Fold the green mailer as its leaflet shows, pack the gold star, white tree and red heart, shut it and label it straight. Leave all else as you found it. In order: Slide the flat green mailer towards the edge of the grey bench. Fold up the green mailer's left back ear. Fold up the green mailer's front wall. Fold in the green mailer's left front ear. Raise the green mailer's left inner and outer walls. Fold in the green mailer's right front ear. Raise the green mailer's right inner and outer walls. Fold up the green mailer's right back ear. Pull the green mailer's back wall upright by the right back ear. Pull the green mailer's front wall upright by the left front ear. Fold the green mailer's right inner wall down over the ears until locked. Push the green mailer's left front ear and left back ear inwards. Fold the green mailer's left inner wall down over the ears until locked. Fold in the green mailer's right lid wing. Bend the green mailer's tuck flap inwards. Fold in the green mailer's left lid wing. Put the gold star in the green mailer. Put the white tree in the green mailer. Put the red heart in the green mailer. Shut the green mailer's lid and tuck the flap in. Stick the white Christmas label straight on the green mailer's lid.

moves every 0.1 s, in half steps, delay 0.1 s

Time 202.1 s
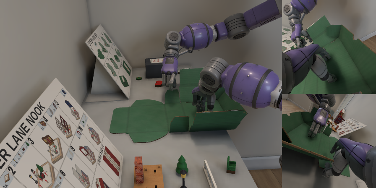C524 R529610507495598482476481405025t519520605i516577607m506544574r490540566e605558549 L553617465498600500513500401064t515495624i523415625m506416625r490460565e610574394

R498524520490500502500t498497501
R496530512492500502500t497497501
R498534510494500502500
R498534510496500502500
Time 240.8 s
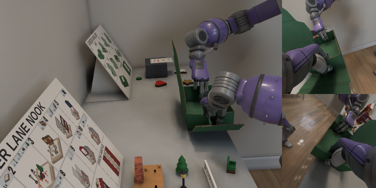C524 R557611498499599511496511401003t516540624i522558623m507558622r490543552e613556561 L559613442514598513519511402000t515460623i524449625m507446626r490457555e618573379

R502542510504502488500
hold
hold
R502530508502502494500t506540476i499487495m498488494 L498516500i497508497m499510495
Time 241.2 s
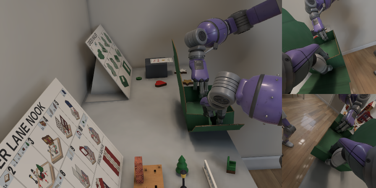C524 R557612498500599513496513401003t516540624i522557623m507558622r490543553e612555561 L559613442514598513519511402000t515460623i524449625m507446626r490457555e618573379

R500518504502502496500t504534482i500491496m498491496r499501503 Lt503486495i497507498m499509496
R498508502500502498500t503527488i500494498m499494498 Lt502489496i498506498m499508496
R498502500t502520492i500497499m500497499 L500514498t502490497i499506498m499507497
R498500500498500498500t501516494i499498500m500499500r500500501 L502514498t501491497i499505498
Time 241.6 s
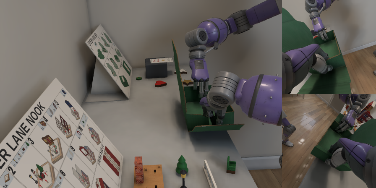C524 R557611498499599513495513401004t516540624i523559623m506559623r489544555e612555561 L558613442514598513519510402000t515460623i524449626m507446626r490457555e618573379

Rt501513495i500499500m500499500 L504516498t501492497m499506497
R498502498t500511496 L506518498t501492498m499505498
Rt500509497i500499500m500499500 L508518498i499504499
Rt500509497 L510520498t502492498i499503499r500500501
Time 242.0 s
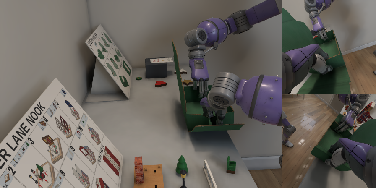C524 R557611498500599512495512401006t516540624i523560624m506560623r489544555e613555561 L559614443514598513519510402000t514461624i524449625m506446626r490457555e618573379

Rt500508497 L512520498
Ri500500499m500500501
Rt501507498
Rt501507498i500501500r500499501 Lt504493498r500501501
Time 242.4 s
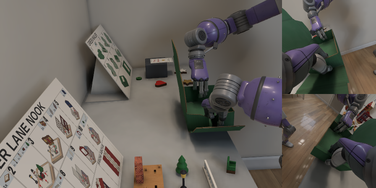C524 R557611498500599512495512401007t515539624i523561624m506561624r489544555e612555561 L560615442514598513519510402000t513461624i524449626m506446626r490457556e620574379

Rm500499499
Rt500505499m500500499r500499502
Rt500505498i500501500m500499499r500499503
Rt501507497i500500501 Lt503495499i499503499m500503499
Rt501513495i500497499m500496498 L502508498t501498500i500501500m500501500
Rt502520492i499493498m499492497 L500506500498498500500t500501500i500499500m500499500
Rt502522491i499492497m499491496r501500500 L498504500t500502500i500499500
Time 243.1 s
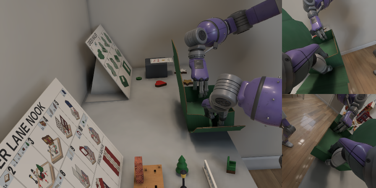C524 R557611498500599512495512401007t516540624i523561624m506561623r489542557e613555561 L560615442514598513519510402000t513461624i524448626m506445626r490457557e620574379

Ri499494498r500501500 Lt500502500i500498500m500499500
L498502498t500503500i500497500m500498500
L498500498t500507500i500493499m500494499r500501501
Rr500500499 L500492498t501514501i500488500m500490499r500502504
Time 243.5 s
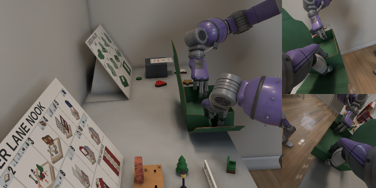C524 R557611498500599512496512401004t516541624i523560624m506560623r489544556e612555561 L560615442514598512520509402003t513462624i524445626m506443626r490458557e619574379

L500486498500500502500t502516500m500492499r500502507
L498482498498504510500t502514500
L496482498496508520500t502510500i500498500m500499500r500500505e504490482
L492482498496510528500t501501500
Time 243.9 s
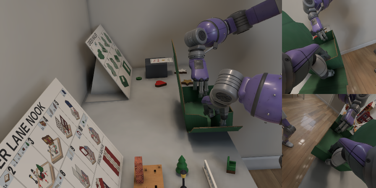C524 R557611498500599512496512401004t516541624i523560624m506560623r490544555e612555561 L559612442509599511518509402029t515478624i524434626m506434625r490460564e619573378

L488486498496510530500t500494501
L482492500496510524500t499493501
L474498500496508520500
L468500500496508518500t500497500
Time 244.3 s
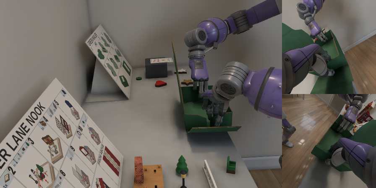C524 R557611498500599512496512401004t516541624i523561624m506560623r490544555e612555561 L555610442491599508509509401025t515474625i524434626m506434625r490460566e620572375

L470502502496506516500
L472504502498506512500
L476504502498504512500
L486504500
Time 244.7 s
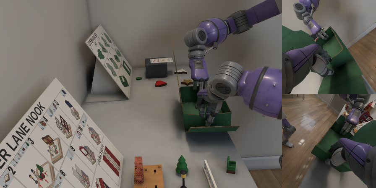C524 R557611498500599512495512401004t516541624i523561624m506560623r490544555e612555561 L549610442481598507503507400023t516472625i524434626m506434625r490460566e618571377

Lt499500500
hold
L500500500
hold
Rt501519492m500491496
hold
L502498500
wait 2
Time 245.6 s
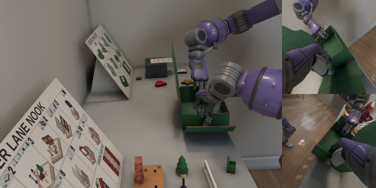C524 R557611498500599512495512401004t516541624i523561624m506560623r490544555e612555561 L548610442478597506503507400023t515472625i524434626m506434625r490460566e618571377

hold
L496500496500502500500
L492500492500504500500
L488500494500506500500
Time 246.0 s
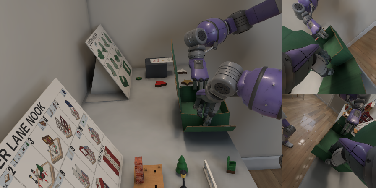C524 R557611498500599512495512401004t516541624i523561624m506560623r490544555e612555561 L547610441478597506502507400023t515472625i524434626m506434625r490460566e618571377

L484502498500508500500
Ri499494499 L482502502500510500500
L482500502500510500500
hold
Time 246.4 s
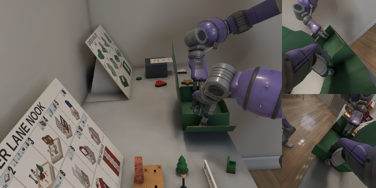C524 R557611498500599512495512401004t516541624i523561624m506560623r490544555e612555561 L544610441479597508496507400023t515472625i524434626m506434625r490460566e615570379

hold
hold
Lt500497500i500504500m500503500
Lt500494500i500506500m500505500
L498502500i500506500m500505500
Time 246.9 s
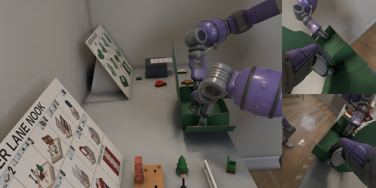C524 R557611498500599512495512401004t516541624i523561625m506560623r490544555e612555561 L543610441479597508495507400020t515471625i524436626m506435625r490460566e613570380

Lt500495500i500506500m500505500
Lt500495500i500506500m500505500
Lt500495500i500506500m500505500
Lt500495500i500507500m500505500
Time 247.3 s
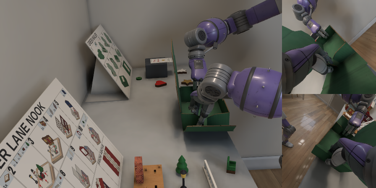C524 R557611498500599512495512401004t516541624i523561625m506560623r490544555e612555561 L543610441479597508495507400007t515464625i524444626m506442625r490460566e613570380

Lt500495500m500505500
Rm500490495 Lt500495498i499504498m500503498
L500500500t502483493i498508496m499508495r500500498
Lt503473487i496512494m499512493r500500497
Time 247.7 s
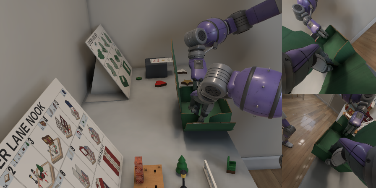C524 R557611498500599512495512401004t516541624i523561625m506560623r490544555e612555561 L543610441479597508495507400000t515462625i524449626m507445625r490460566e613570380

Lt504470485i496513493m499514492
Li496514493m499515492r500500497
L500500502t505472486r500500497
hold
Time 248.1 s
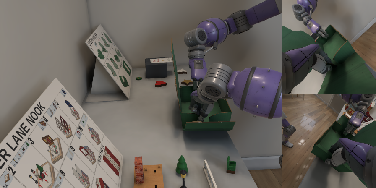C524 R557611498500599512495512401004t516541624i523561625m506560623r490544555e612555561 L543610441479597508495507400000t513459623i520449625m509446624r490459562e613570380

L500500504r500499497
L500500506
L500500506
L500500506t507472486i500515493r500499498
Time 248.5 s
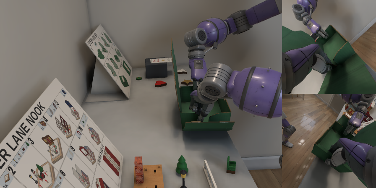C524 R557611498500599512495512401004t516541624i523561625m506560623r490544555e612555561 L543610442479597508495507400000t513460624i519449625m509446624r490459558e613570381

hold
Rt500519492i500495498 L500500504
Li496513494m496514492r500499499
Li496512495
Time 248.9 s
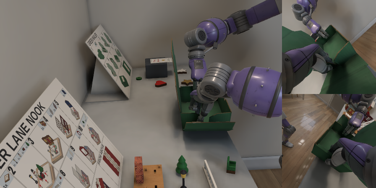C524 R557611498500599512495512401004t516541624i523561624m507560623r490544555e612555561 L543610443479597508495507400000t515460624i525449625m509447624r490458557e613570381

L506500498500498500500
L512500496500494500500t506472486i497514494m499513493
L516500496500492500500
L518500498500492500500t507472486i494512494
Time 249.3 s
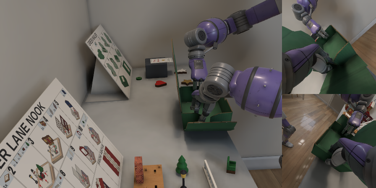C524 R557611498500599512495512401004t516541624i523561624m507560623r490544555e612555561 L545610442479597507498507400000t513460624i527450625m503446624r490457556e614570380

L516506498500492500500t508471486i493510495m502512494
L514510498500494500500
Ri500496500m499490495 L510514498i495513494
L506516498
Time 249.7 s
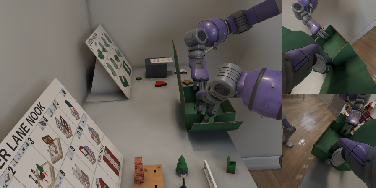C524 R557611498500599512496512401004t516541624i523561624m507560623r489544555e612555561 L548611442478597507502507400000t513459623i524449625m503446625r490457556e618572377

L502514498
hold
Li495515493m502513493
hold
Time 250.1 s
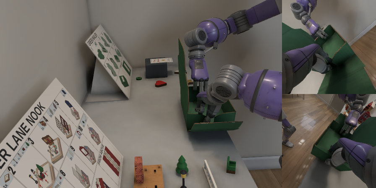C524 R557611498500599512496512401004t516541624i524561625m506560623r489544555e612555561 L548612442478597507502507400000t513459623i524449625m503446624r490457556e619572377

L500508498t507478491i498512495m502511495
R500506502 Lt503492498i503505499m501503499
R500508502 Lt500501500i504500500m499500500
R500512504 Li501498500m499499500
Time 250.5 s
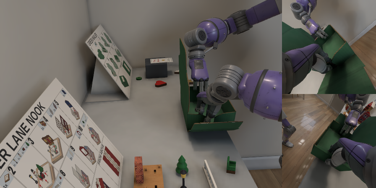C524 R557611498500599512496512401004t516541624i524561625m506560623r489544555e612555561 L548612442478597507502507400000t513460624i524448626m504445625r490457556e619572377

R500514504 Lt500501500i500498500m499498500
L498502500500498500500t501502500i500497500m500498500
L498498502t501506500i500493500m500494500r500501501
L498496502500498502500t502512500i500487500m501488500r500501505
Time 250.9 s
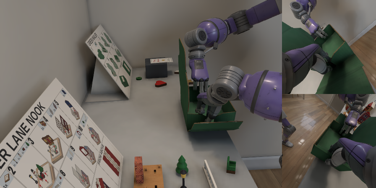C524 R557611498500599512496512401004t516541624i524560625m506560622r490544555e612555561 L548613442478597506503507400004t513463624i524445626m503443625r490457556e619572377

L498496500t502515500i500483500m502484500r500502506
L498498498t501517501i500482500m502482501r500502507
L498500496t501522500i500482500m502482500
L498500494t501527499i500482500m502482500r500501503
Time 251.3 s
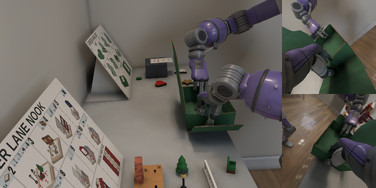C524 R557611498500599512496512401004t516541624i524560625m506560622r490544555e612555561 L548612442477597506503507400039t514479624i524425626m505423625r490459563e619572377

L498498494t501525498i500487500r500500502
L500490496t501519498m501495500
L500480498500498500500
L498466502502490498500t500504499
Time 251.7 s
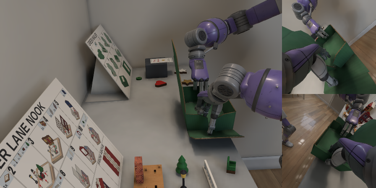C524 R557611498500599512496512401004t516541624i524560625m506560622r490544555e612555561 L548610441477597506504507400082t516507623i524410626m506409625r490460566e619572376

L498456504502480498500t500495501
L500450504502474496500t499490502
L500452502502468496500t499490502
Rt502520491i499496498 L500466500504464496500
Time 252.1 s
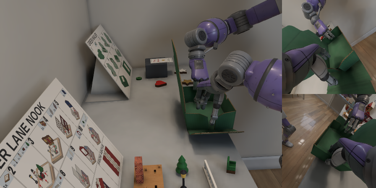C524 R557611498500599512496512401004t516541624i524560625m506560622r490544555e613555561 L549601441478598504518508402077t515502624i524410626m506409625r490460566e619571374

L502486500504464494500t500497500
L502496498504464494500
L502496500504462494500
L502498500502460494500
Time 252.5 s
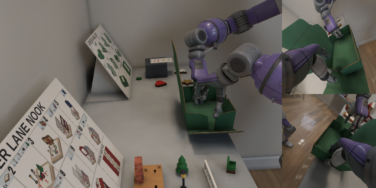C524 R557611498500599512496512401004t516541624i524560624m506560622r490544555e613555561 L549598440481598501544510411073t515497624i524410626m506409625r490460566e622571373

L502498500502462494500
L502498498504462496500
L502498498504462496500
L502498498502462494500
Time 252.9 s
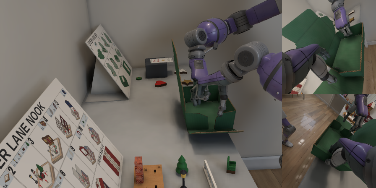C524 R557611498499599512496512401004t516541624i524561624m506560622r490544555e613555561 L550597440485599499568509427073t515497624i524410626m506409625r490460566e624574375

L502500500502462494500
L502500500502462494500
L502498500502462494500
L502498500504462494500
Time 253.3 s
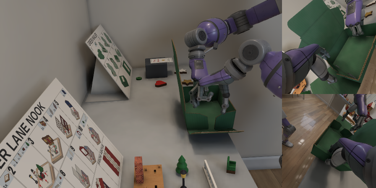C524 R557611498499599512496512401004t516541624i524561624m506560622r490544555e613555561 L551597440490599497585507448073t515497624i524410626m506409625r490460566e625578378

L504500500504462494500
L504502498502462494500
L502502498502464496500
L502502500502464496500
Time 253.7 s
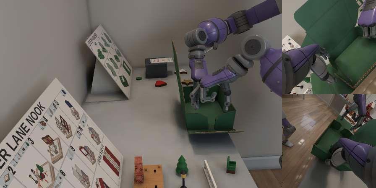C524 R557611498499599512496512401004t516541624i524561624m506560622r490544555e613555561 L552596439495600498596505474073t515497624i524410626m506409625r490460566e625581384

L502504500502462494500
L502504502502466494500
L502506502502472496500
L500504500500480498500
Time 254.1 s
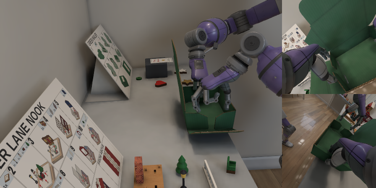C524 R557611498500599512496512401004t516541624i524561624m506560622r490544555e613555561 L553597439498600499600502500073t515497624i524410626m506409625r490460566e624584391

L500504500500486498500
hold
hold
hold
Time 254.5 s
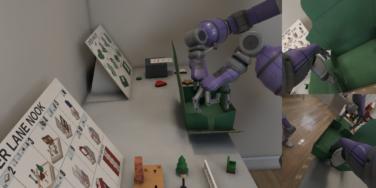C524 R557611498499599512496512401004t516541624i524561624m506560622r490544555e613555561 L553597439500600499600501508073t515497624i524410626m506409625r490460566e624585394

R500510502 L496506498500504500500
L492512496500508500500
Rt501520492i499497499m499489494 L494516496
L496514498
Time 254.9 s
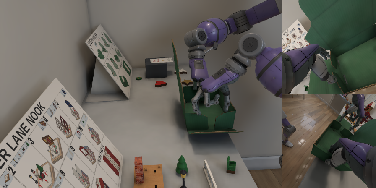C524 R557611498500599512496512401004t516541624i524561624m506560622r490544555e613555561 L552599439499600499600501505073t515497624i524410626m506409625r490460566e625585393

R500508502 L500512500
L500512500
L500512500500502500500i499500500
L500516500
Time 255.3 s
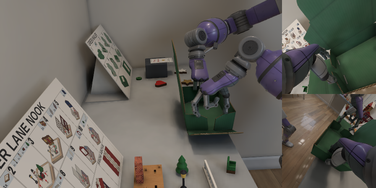C524 R557611498500599512496512401004t516541624i523561624m506560622r490544555e612555561 L552600439499600500600501504073t515497624i524409626m506409625r490460566e626585392

L500516500
hold
hold
Lt500493501i501504500m500505500
R500510502500502500500 L500516500
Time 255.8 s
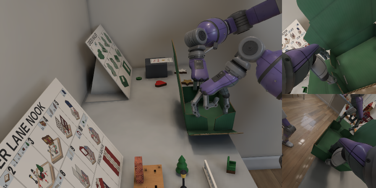C524 R557611498500599512496512401004t516541624i523561624m506560622r490544555e612555561 L552600439499600500600501504073t515498624i523410626m506410625r490460566e626585392

Lm500505500
Lt501495500i500505500m500504500
Li500505500
hold
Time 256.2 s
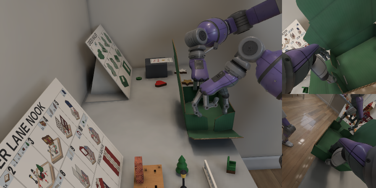C524 R557611498499599513496513401004t516541624i523561624m506560622r490544555e612555561 L552601439499600500600501504068t514496624i524411625m506416625r490460566e626585392

L502516500t501494500i500506500
hold
Lt501494500
Lt501490500i499505500m500504499r500500499
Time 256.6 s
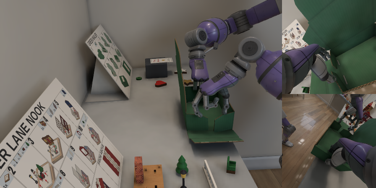C524 R557611498499599513496513401004t516541624i523561624m506560622r490544555e612555561 L552601439499600500600501504065t514494624i524413625m506417625r490460566e626585392

Lt502482499i499510500m500508498r500500497
Lt502474498i499514500m500511498
Li499514500m500507499r500500497
L500512502t501493500i499507500m500500501r500500497
